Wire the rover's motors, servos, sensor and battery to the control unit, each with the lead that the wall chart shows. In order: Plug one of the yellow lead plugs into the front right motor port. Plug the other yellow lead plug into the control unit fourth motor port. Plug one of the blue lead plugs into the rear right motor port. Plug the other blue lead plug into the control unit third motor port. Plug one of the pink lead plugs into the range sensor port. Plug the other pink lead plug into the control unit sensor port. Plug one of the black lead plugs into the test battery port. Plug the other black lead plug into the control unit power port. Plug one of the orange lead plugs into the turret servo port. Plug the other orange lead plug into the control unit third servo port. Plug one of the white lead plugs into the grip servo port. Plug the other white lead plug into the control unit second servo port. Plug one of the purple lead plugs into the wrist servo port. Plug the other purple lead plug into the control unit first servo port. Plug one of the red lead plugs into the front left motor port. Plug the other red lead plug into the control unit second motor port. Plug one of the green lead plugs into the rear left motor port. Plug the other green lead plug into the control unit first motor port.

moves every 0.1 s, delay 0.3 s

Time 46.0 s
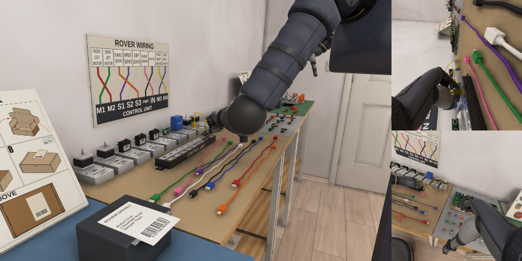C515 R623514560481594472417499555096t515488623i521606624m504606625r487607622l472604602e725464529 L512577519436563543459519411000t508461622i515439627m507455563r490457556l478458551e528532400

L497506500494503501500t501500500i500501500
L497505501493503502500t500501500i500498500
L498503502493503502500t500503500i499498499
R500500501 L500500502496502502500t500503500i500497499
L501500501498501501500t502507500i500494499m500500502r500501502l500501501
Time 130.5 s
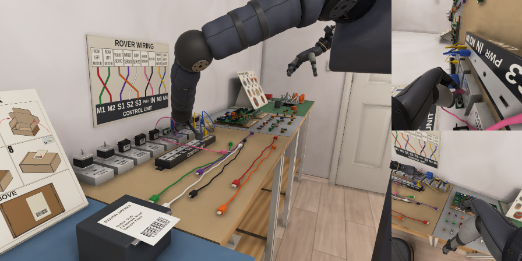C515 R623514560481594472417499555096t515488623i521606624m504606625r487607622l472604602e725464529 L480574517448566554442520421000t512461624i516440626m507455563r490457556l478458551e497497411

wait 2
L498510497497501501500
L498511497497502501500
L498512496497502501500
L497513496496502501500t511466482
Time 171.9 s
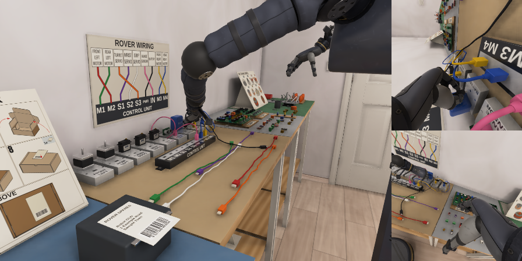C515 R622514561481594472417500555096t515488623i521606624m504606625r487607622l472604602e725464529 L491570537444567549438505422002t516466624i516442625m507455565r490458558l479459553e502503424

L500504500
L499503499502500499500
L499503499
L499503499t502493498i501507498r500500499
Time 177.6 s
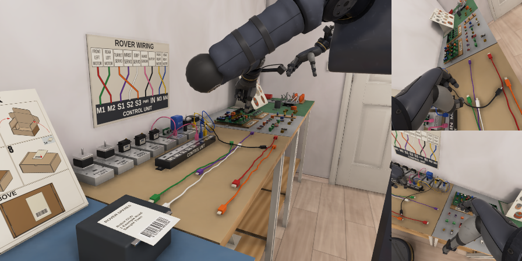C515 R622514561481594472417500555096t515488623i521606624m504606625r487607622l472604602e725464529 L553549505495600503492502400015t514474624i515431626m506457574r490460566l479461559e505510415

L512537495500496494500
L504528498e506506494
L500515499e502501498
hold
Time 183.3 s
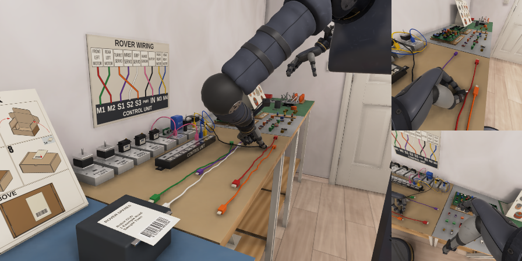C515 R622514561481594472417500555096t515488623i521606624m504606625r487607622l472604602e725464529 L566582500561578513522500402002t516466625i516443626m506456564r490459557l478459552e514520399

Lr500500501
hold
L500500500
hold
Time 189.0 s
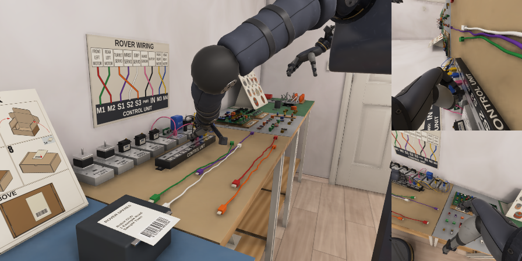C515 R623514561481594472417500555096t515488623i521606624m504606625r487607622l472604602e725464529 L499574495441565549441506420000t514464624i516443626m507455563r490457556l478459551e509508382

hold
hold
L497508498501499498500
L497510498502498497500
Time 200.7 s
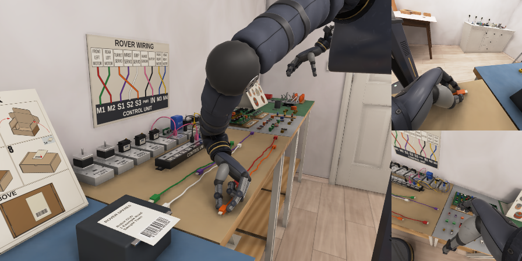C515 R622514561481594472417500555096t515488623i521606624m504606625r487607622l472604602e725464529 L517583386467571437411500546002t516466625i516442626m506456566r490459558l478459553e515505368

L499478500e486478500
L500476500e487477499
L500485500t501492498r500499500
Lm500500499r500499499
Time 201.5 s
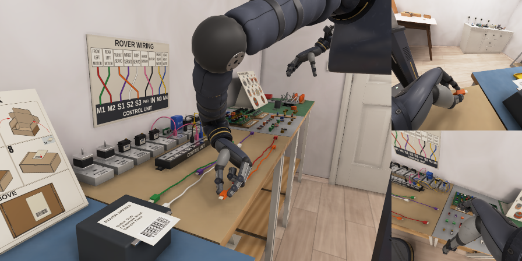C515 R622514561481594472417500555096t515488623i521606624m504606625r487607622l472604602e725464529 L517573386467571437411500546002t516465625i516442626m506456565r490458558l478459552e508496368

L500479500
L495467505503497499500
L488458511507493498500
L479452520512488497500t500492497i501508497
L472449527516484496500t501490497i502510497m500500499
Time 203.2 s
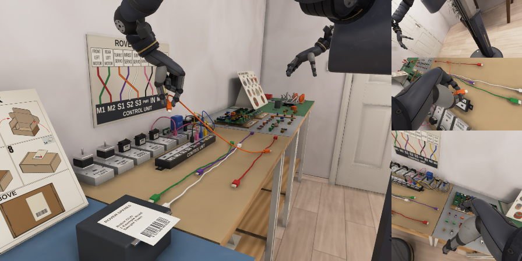C515 R622514561481594472417500555096t515488623i521606624m504606625r487607622l472604602e725464529 L479529428492599507407495463001t516464625i516442626m506455563r490457556l478458551e504448365

L465519541521476516500
L466526540520476518500
L475525529514482514500
L488517513506491507500
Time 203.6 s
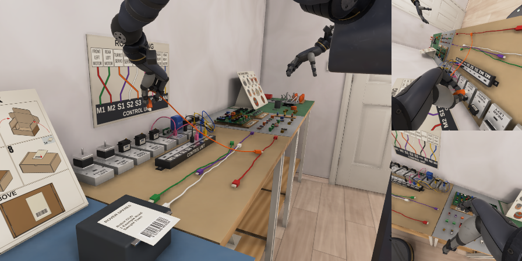C515 R622514561481594472417500555096t515488623i521606624m504606625r487607622l472604602e725464529 L464532447467589531427498431001t516464624i516442626m506455563r490457556l478458551e504452364

L496511505502497503500
L499508503501498502500t502489496i502512495
L499509502t501494498i501508497
L498509503501499501500i501507497m500501501r500500501
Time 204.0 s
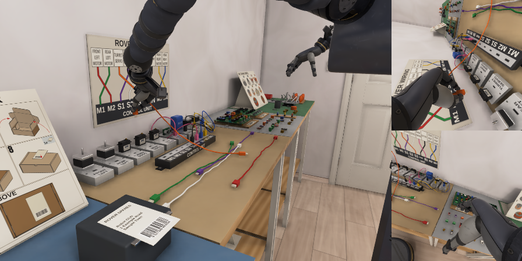C515 R622514561481594472417500555096t515488623i521606624m504606625r487607622l472604602e725464529 L452541459444575536447502415001t516464624i516442626m506455563r490457556l478458551e502463366

L498509504501499501500t501493498i501507498l501501501
L499508504501499501500m500501502
L499508502501499501500i501507498r500500501
L498508500501498501500
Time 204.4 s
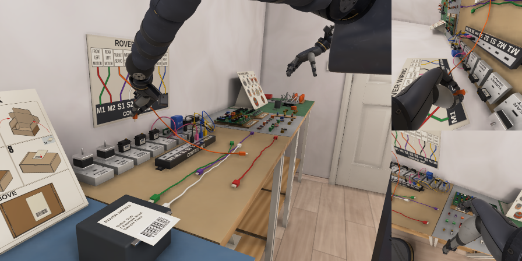C515 R622514561481594472417500555096t515488623i521606624m504606625r487607622l472604602e725464529 L452544460442573536448502414002t516466624i516442625m506455563r490457556l478458551e501465367

L498509501502498501500
Re500498501 L499509502502499501500e504517498
L499509502502499501500e503517499
L497510500501498502500e505517497
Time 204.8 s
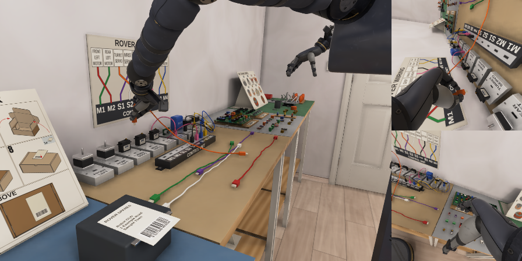C515 R622514561481594472417500555096t515488623i521606624m504606625r487607622l472604602e725464529 L451547461441572536450502413002t516465624i516442626m507456565r490458558l479459552e501468368

L498517500501498501500t501492498i501509497e504523500
L498525502i501508497e506531502
L500539501t501493498i501507498e510544504
L501539500e511543505
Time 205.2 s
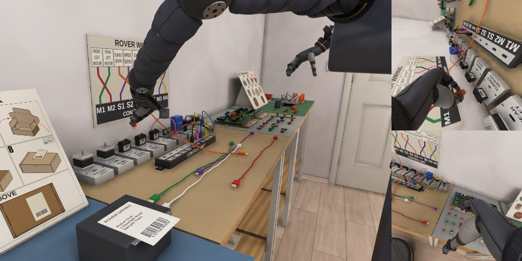C515 R622514561481594472417500555096t515488623i521606624m504606625r487607622l472604602e725463529 L450551462439571536452503413002t516465624i516442626m507456565r490458558l479459552e502475368

L501529500e510533505
L500516500
L500508499
hold
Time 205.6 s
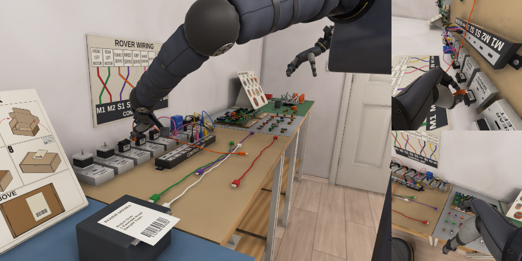C515 R622514561481594472417500555096t515488623i521606624m504606625r487607622l472604602e725463529 L450566462439570536452503412001t516465624i516442626m507456565r490458558l479459552e507493369

L501501500
hold
hold
hold
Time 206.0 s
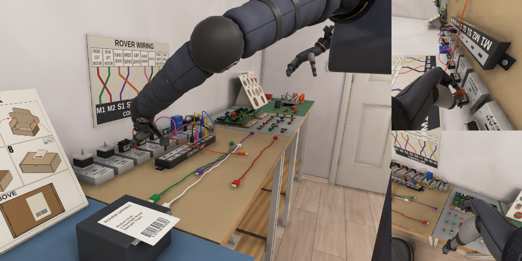C515 R622514561481594472417500555096t515488623i521606624m504606625r487607622l472604602e725463529 L450570462438570536452503412001t516465624i516442626m507456565r490458558l479459552e508496370

L501502501502500501500
L502505501503500502500
L502507500e510516499
L500505499
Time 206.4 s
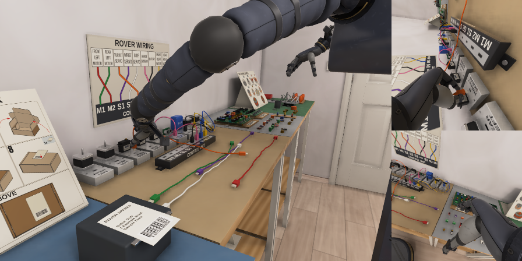C515 R622514561481594472417500555096t515488623i521606624m504606625r487607622l472604602e725463529 L450569462438570536452503412001t516465624i516442626m507456565r490458558l479459552e508497370

L500505499501500500500
L499503499502500500500
L500503500502500499500
L499503499501500499500i501509497
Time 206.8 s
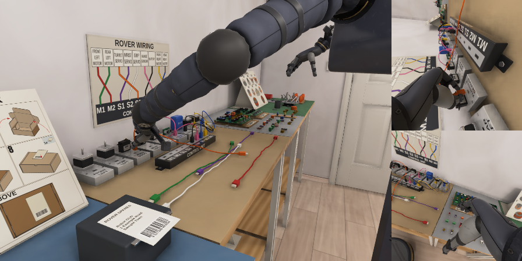C515 R622514561481594472417500555096t515488623i521606624m504606625r487607622l472604602e725463529 L450572462437568538452505412001t516465624i516442626m507456565r490458558l479459552e511502370

Lt502492498i502510497m500499499r500500499e504507501
Lt502490497i502511496l500499499
Lt502489497i502513496m500499499
Lt502487496i502514495m500500499r500499499
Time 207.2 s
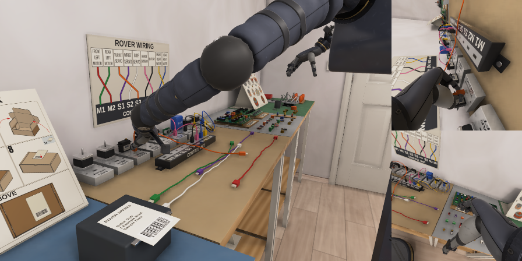C515 R623514561481594472417500555096t515488623i521606624m504606625r487607622l472604602e725463529 L450573462438568540452507412001t516465624i516442626m507456565r490458558l479459552e513504370

L500502500t502486495i502515494
hold
Lt502482494i503518493
L500504500t504471487i506528486m500500501
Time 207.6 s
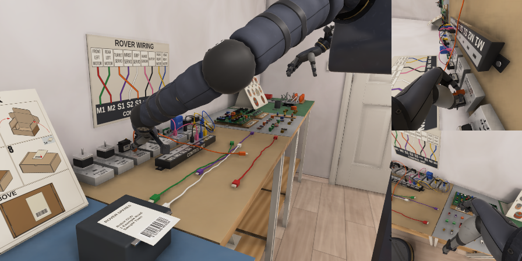C515 R623514561481594472417500555096t515488623i521606624m504606625r487607622l472604602e725463529 L450573462438568540452507412001t516465624i516442626m507455564r490457557l478458551e513505370

L500505500499499500500t505465483i507533481
L500506499499498500500i507534481m500500499
L499508499498498500500m500500499
L499509499
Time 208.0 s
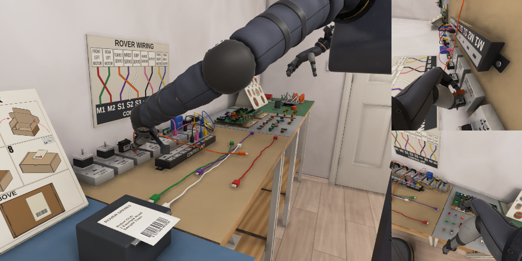C515 R623514561481594472417500555096t515488623i521606624m504606625r487607622l472604602e725463529 L450573462438568540452507412001t516465624i516443625m507455563r490457556l478458551e513505370

L498509499498499501500
L499511499498498501500
L499511499
L498511498
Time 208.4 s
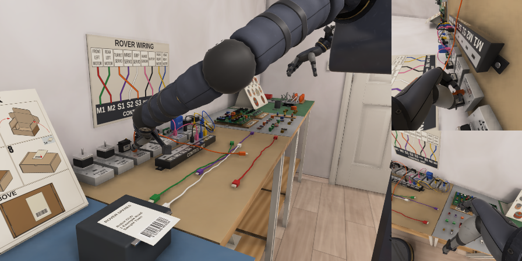C515 R623514561481594472417500555096t515488623i521606624m504606625r487607622l472604602e725463529 L450574462437568537454506411000t515464624i516443625m507455563r490457556l478458551e513505370

hold
Lt508467484
hold
L498507498499499499500
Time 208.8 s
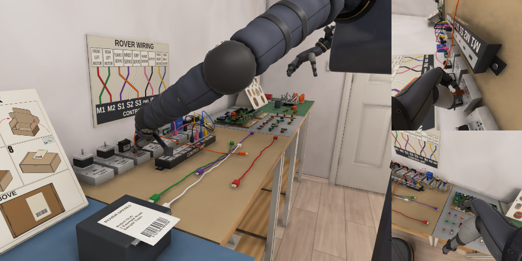C515 R623514561481594472417500555096t515488623i521606624m504606625r487607622l472604602e725463529 L450575462435567536455504411000t514463624i516442625m507455563r490457556l478458551e513506371

L498508498501499498500
L497510498502499498500
L498511498498499500500
L498511499493499503500t509467484
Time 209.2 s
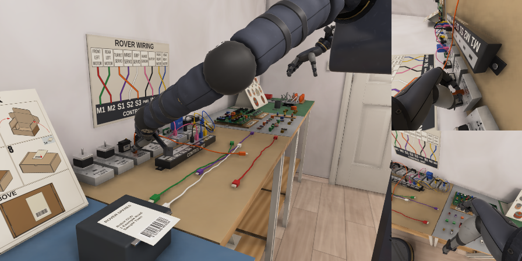C515 R623514561481594472417500555096t515488623i521606624m504606625r487607622l472604602e725463529 L450575462435568535456505410000t514463624i516442625m507455563r490457556l478458551e514506371

L497511499494499502500
L497511498500499498500
L497511497t505466483
hold
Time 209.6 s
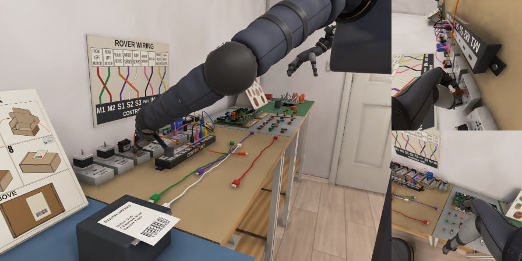C515 R623514561481594472417499555096t515488623i521606624m504606625r487607622l472604602e725463529 L450575462434567534457503410000t514463624i516442625m507455563r490457556l478458551e513505371

hold
hold
hold
hold
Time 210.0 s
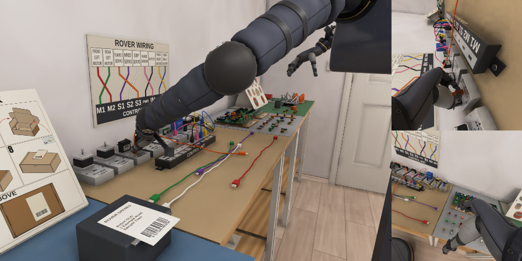C515 R623514561481594472417499555096t515488623i521606624m504606625r487607622l472604602e725463529 L450576462434567534457504410000t512463623i516442625m507455563r490457556l478458551e513506371

Le508512502
Le513519503
L497509498499500499500e514520504
Le514520506
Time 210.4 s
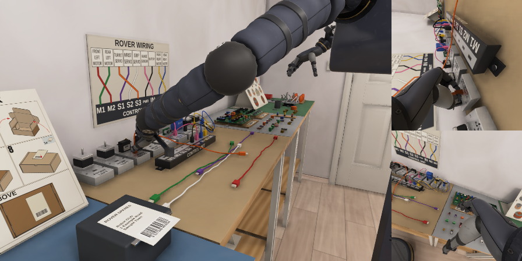C515 R623514561481594472417499555096t515488623i521606624m504606625r487607622l472604602e725463529 L450576462434567534457504410000t512463623i516442625m507455563r490457556l478458551e514507371

Le516522507
Lt505476490i505525488e515521508
L498508499499501500500t501493498i501508498
L498506499499502500500t500501500i500499500e506508506
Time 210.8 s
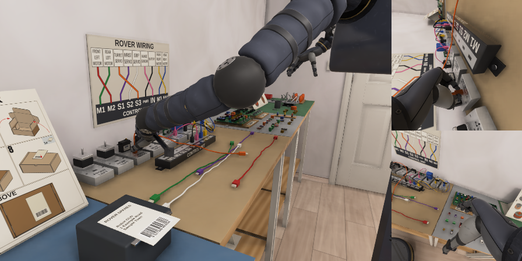C515 R623514561481594472417499555096t515488623i521606624m504606625r487607622l472604602e725463529 L450576462435567535457505410000t512463623i516442625m507455563r490457556l478458551e520515372

L498505500499503499500t501502500i500498500e503505505
L499501501499503500500t501504500i500498499
Lt501505500i500497499m500500501
L502498500t502509501i500491500m500499504r500501502l500500503
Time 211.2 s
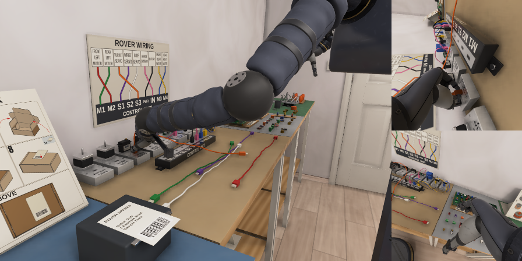C515 R623514561481594472417500555096t515488623i521606624m504606625r487607622l472604602e725463529 L450577461435568535455504411002t511464623i515439626m507455563r490457556l478458551e523519374

L506492498m500500505r500503504l501502505
L511484494500501500500t502505500i499496500m500501507r500504505l500501503
L519473487499501500500t502502500m500502507r500501505l500502504
L528463483i500501500m500502504r500500504
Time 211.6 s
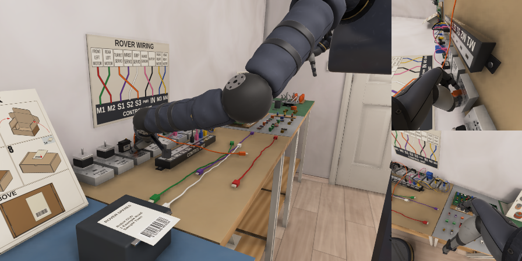C515 R622514561481594472417500555096t515488623i521606624m504606625r487607622l472604602e725463529 L450576462436568536453503412013t513471624i515433625m507455566r490458558l478458553e523518372

L536455483498500499500i500501500m499500502r500499503l501501503
L542453488496500497500m499499501r500500502e503456463
L544454499495498494500r500500502l500500501e509478477
L542457507494495490500m500500501l500500501e508493489
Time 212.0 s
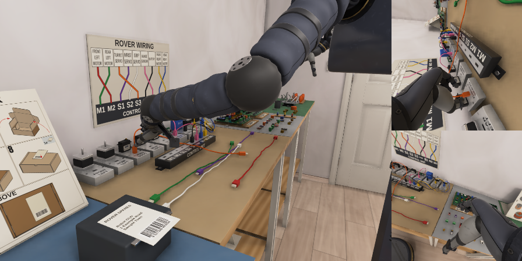C515 R622514561481594472417500555096t515488623i521606624m504606625r487607622l472604602e725463529 L460564456436568536453502412016t515475624i515431625m507457573r490460564l478461558e524504357

L544459515493493485500e497496500
L549462521492492481500
L554471525491491479500
L557481527491490477500
